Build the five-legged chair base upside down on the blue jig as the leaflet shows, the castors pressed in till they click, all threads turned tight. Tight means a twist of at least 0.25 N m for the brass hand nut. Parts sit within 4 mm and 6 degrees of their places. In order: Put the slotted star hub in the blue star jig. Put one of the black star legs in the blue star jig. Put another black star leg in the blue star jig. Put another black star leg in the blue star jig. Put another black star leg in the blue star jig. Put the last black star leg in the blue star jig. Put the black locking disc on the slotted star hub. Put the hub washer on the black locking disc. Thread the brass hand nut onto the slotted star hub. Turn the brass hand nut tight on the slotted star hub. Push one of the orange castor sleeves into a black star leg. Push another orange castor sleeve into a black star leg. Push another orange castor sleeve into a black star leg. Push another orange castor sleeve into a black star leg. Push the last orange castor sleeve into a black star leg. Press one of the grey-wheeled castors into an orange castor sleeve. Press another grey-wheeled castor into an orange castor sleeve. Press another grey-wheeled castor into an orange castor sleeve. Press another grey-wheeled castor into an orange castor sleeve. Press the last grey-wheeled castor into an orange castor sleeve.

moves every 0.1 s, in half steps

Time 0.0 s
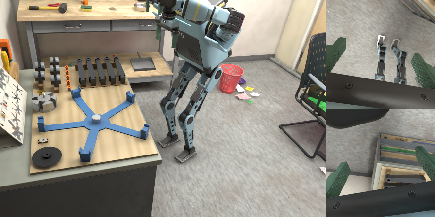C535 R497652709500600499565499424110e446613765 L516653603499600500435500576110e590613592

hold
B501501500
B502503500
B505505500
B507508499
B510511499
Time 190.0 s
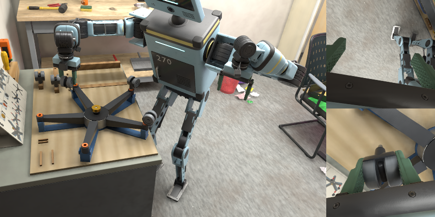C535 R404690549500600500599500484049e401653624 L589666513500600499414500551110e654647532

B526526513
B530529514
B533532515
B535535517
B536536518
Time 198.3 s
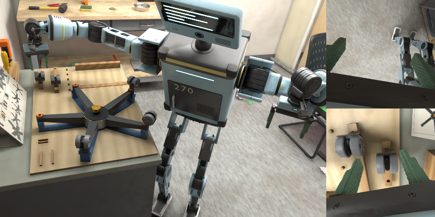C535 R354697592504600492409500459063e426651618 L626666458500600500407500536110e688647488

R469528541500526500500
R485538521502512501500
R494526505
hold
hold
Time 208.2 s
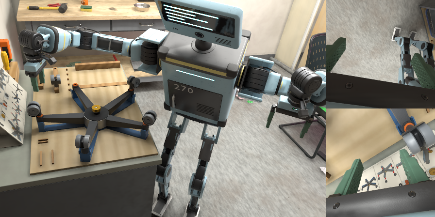C535 R378684530501600497490497401063e416651591 L626666458500600500407500536110e688647488

R492526619497566498500
R491524618498564496500
R491524618498564496500e538502588
R491524618500564497500
R491526618500564497500
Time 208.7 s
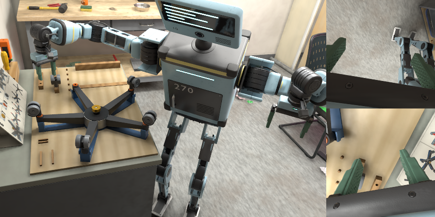C535 R376691563501600494433497426063e426651618 L626666458500600500407500536110e688647488

R492526619498564496500
R491524614498560496500e546504559
R492526599500552497500e540508548
R495530577500542497500e530506533
R496536548500526500500e521504522
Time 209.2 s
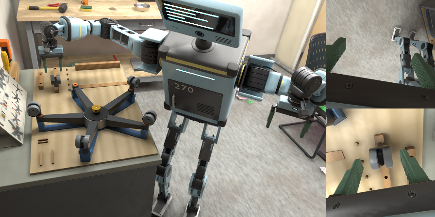C535 R374699589501600492406499466063e438652633 L626666458500600500407500536110e688646488

R498540523500512500500e510506510
R500524507
hold
hold
R500500500
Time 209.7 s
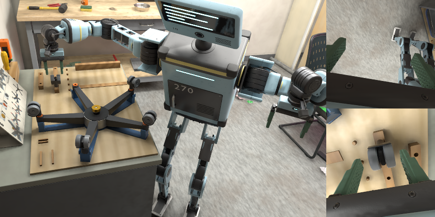C535 R374703591501600492405498469063e439653634 L627666458500600500407500536110e688647488

R500506500
R500530500502498501500
R500554500
R502560501
R502554501e498512499
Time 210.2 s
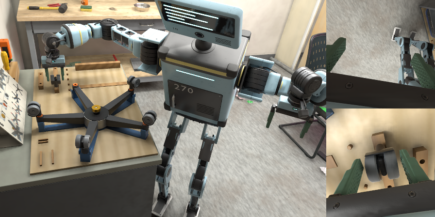C535 R374714591501600493405498468063e439653634 L626666458500600500407500536110e688647488

R500534500e498512499
hold
hold
R500500500502500501460
R500500500502500501460
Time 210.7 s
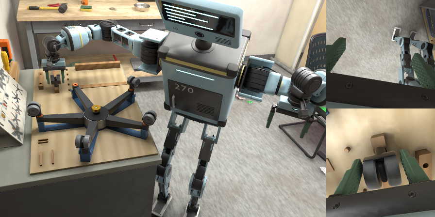C535 R374717591500600493405498468063e439655634 L627666458500600500407500536110e688647488

R500500500500500500460
hold
hold
hold
R500500500500500500460
R500500500500500500490
R500500500500500500490
R500500500500500500490
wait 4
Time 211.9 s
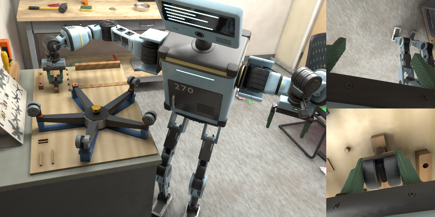C535 R374717591500600493405498468049e439655634 L627666458500600500407500536110e688647488

R500476500
R501448498
R511424495500496500500e505490506
R525414488502492501500e509492509
R550422477503484500500e515490513
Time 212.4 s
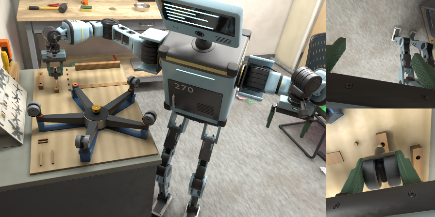C535 R376702589499600493406497465049e441652636 L626666458500600500407500536110e688646488

R576436465504478501500e518492515
R586442460504474501500e520486517
R585450462503474500500e520474517
R572466467503478500500e515474510
R557484474503482500500e511474505
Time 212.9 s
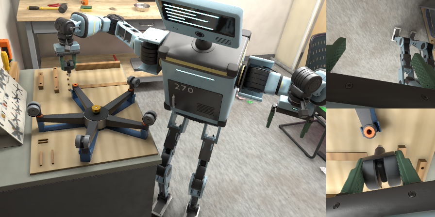C535 R397688580499600497416497445049e446647640 L627666458500600500407500536110e688647488

R537508482501488498500e509474504
R519522491e506482502
R508520496
hold
hold
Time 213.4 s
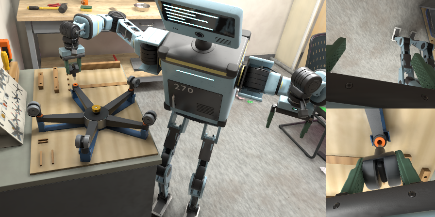C535 R403691578500600498419498441049e448644641 L626666458500600500407500536110e688647488

hold
R500512500500498500500
R500526500
R502528501501500498500
R502524501500500497500
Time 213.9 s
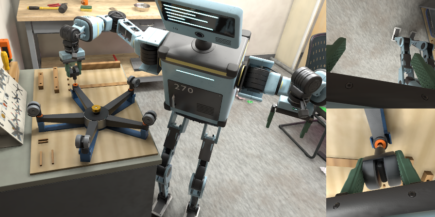C535 R403696578501600498420499441049e448644641 L626666458500600500407500536110e688647488

R500522500
R499518502
R500510500
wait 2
R500498500
R500500500
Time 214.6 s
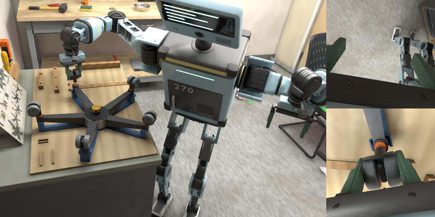C535 R403699578501600497420499440049e448644641 L626666458500600500407500536110e688647488

R500512500
R500524500e498506499
R500526500e498508499
R500522500e502506504
R502524501
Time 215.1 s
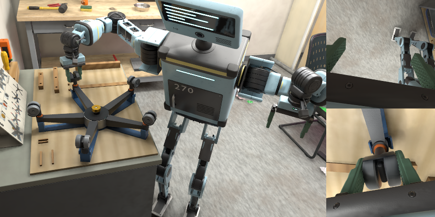C535 R403702578500600497420499440049e448645641 L627666458500600500407500536110e688647488

R499530502
R500530500
R499528502
R499520502
R499508502
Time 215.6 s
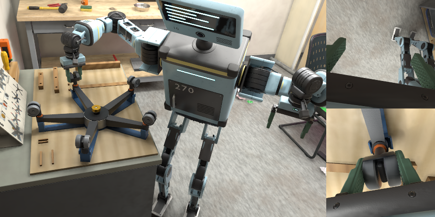C535 R403703577500600498420499441049e448645641 L627667458500600500407500536110e688647488

R497498500
R498490499
R500488500
R500490500
hold
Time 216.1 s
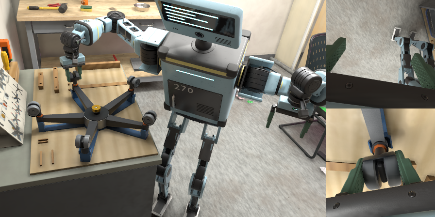C535 R403702577500600499420499440049e448644641 L626666458500600500407500536110e688647488

hold
R499500502497500498514
R499506502
hold
R501502498
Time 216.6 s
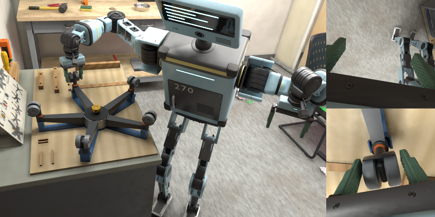C535 R403703578501600498420499440063e448644641 L626666458500600500407500537110e688647488

hold
hold
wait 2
R500474500e500504500
R500442500e500502500
R498416503e498494499
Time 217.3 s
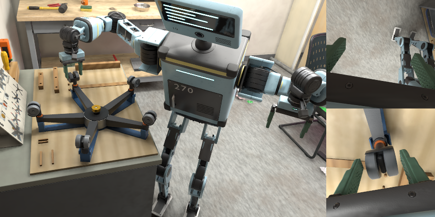C535 R403694578501600497420499440063e448645641 L626666458500600500407500536110e688647488

R494408513500500500528e500484497
R481424541e515466506
R471446570e528468515
R461462595
R455478605502500501500
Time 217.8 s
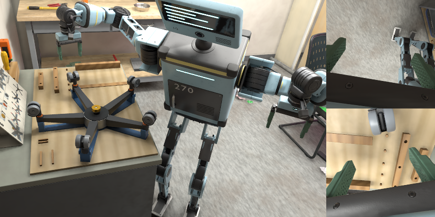C535 R395677595500600497420499440091e452639643 L627666458500600500407500536110e688647488

R458490595
R467500575
R480518549
R490532525e504514505
R496524509e500514503
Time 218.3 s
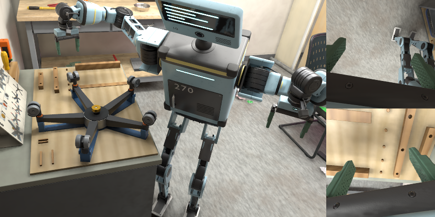C535 R389681609500600498420499440091e456640645 L627666458500600500407500536110e688647488

R499508502502500501500
hold
hold
hold
hold
